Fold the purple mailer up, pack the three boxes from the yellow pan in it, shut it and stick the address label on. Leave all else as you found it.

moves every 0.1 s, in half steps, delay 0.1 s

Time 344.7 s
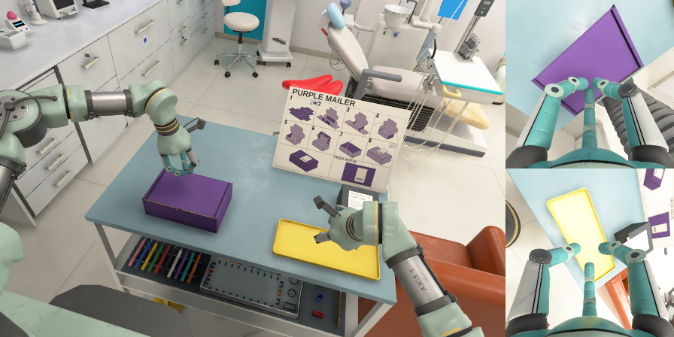C544 R567661363493584554593486533032t500476646i521512647m479511647e583625263 L461663416521598501592480466004t500511647i508495647m492495647e390600374

R591502514518528529500 L461498554492484502500t500495500i495503500m505503500
R584504513520526530500 L472496537494490503500t500495500
R578502512519526531500 Lt500495497i494504496m507504496
R573502509519524531500 L493498505t500494497i493504496m507504496
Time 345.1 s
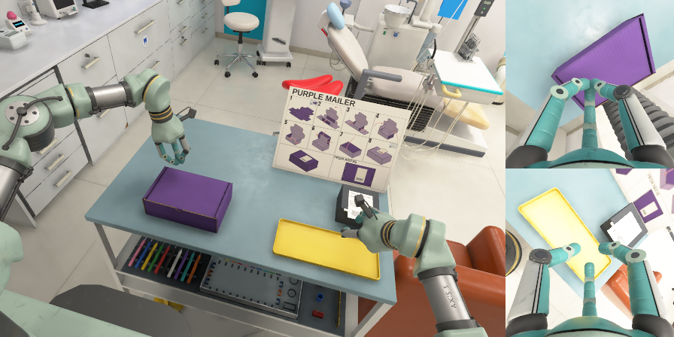C544 R583662366488575565599502516032t500476646i521512647m479512647e583630258 L456663424520598497595480474000t500508647i507496648m493496648e393603375

R567502508519524531500 L497498498502498501500i493504496m507504496
R561502506521522532500
R552502506520520534500
R543500506519518536500
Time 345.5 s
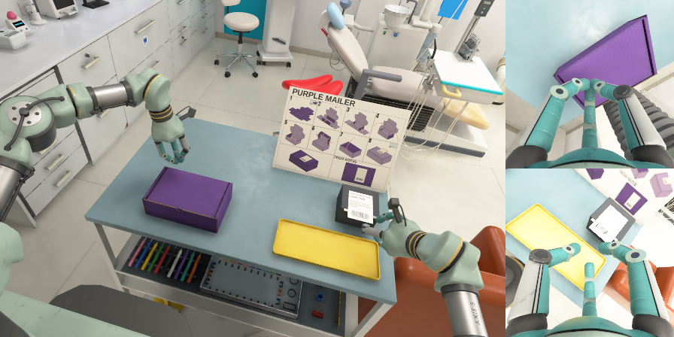C544 R595662368483563576597522503032t500476646i521512647m479512647e583632256 L455663424519598498595481475000t500507647i506496648m494496648e393603375

R538502505519518536500
R533504507520516534500
R518522517524510527500
R501542528530504519500
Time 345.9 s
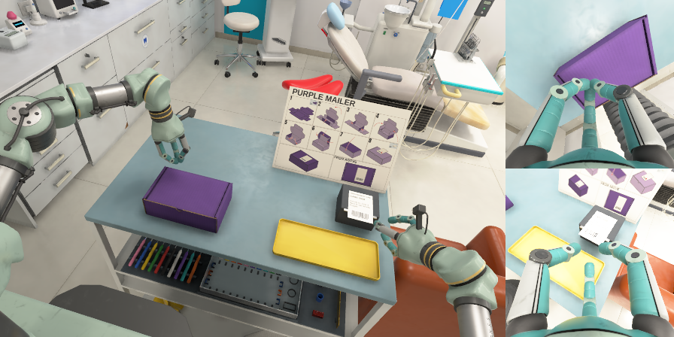C544 R601664370478549584591542499032t500476646i521512647m479512647e583634256 L455663424519598498595481475000t500507647i506496648m494496648e393603375

R489560535534502512500
R489562535535502508500
R492550527528502507500
R493532521520500505500
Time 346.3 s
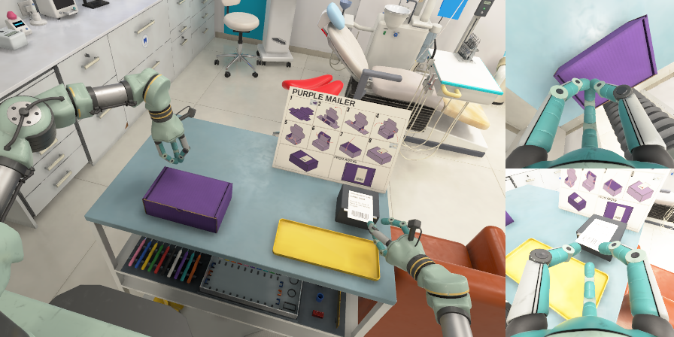C544 R600675377476530592588548507032t500476646i521512647m479512647e583639261 L455663424519598498595481475000t500507647i506496648m494496648e393603375

R491520516514500503500
R490516513512500502500e497538521 Lt500495498m506504497
R489518515512500502500e495554518
R494520510512500502500e492566514 Li494504496m506504496
